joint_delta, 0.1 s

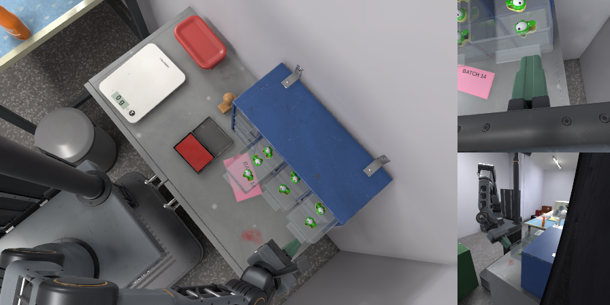R joints -44 31 115 -77 -37 -136, 354 440 39, -1 81 -58, 100 0 -1, 0. Torso joints 551. Camera 241 346 903, -16 14 -98, 64 76 0

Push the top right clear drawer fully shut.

R479527464515513503501
